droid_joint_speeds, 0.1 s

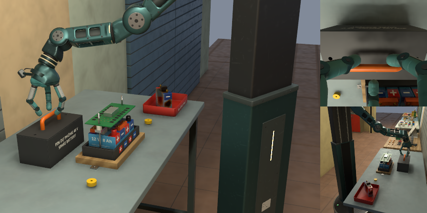R joints -46 40 42 33 -56 124, 427 433 937, -1 0 -100, -1 -100 0, 48, tips 0 -32 152, 28 16 152, -28 16 152. Torso joints 841. Base. Camera -842 1039 1450, 71 -62 -35, -66 -75 0

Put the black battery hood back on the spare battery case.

[0.00, 0.09, -0.31, 0.09, 0.18, -0.15, 0.69, 0.000, 0.028, -0.003, -0.026, -0.016, -0.007, 0.029, -0.019, -0.003, 0.000, 0.000, 0.000, 0.00]
